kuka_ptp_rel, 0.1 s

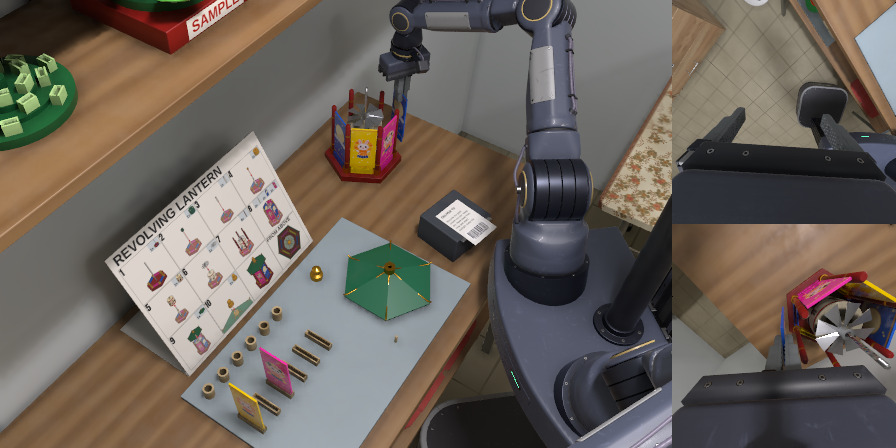R joints -79 -38 -124 74 -45 69 29, 231 -688 175, 0 0 -100, 96 29 0, 3. L joints 13 4 -9 87 -18 82 -20, 373 427 374, 0 0 -100, 0 -100 0, 110. Torso joints 577. Base. Camera 603 616 1257, -11 -64 -76, -99 15 1

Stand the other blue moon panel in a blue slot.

R: PTP_REL {A1 -0.91, A2 0.15, A3 -0.62, A4 0.09, A5 0.20, A6 -0.18, A7 0.51}
R: GRIP(0.0)
L: PTP_REL {A1 0.01, A2 0.03, A3 -0.01, A4 0.04, A5 0.00, A6 -0.07, A7 0.01}
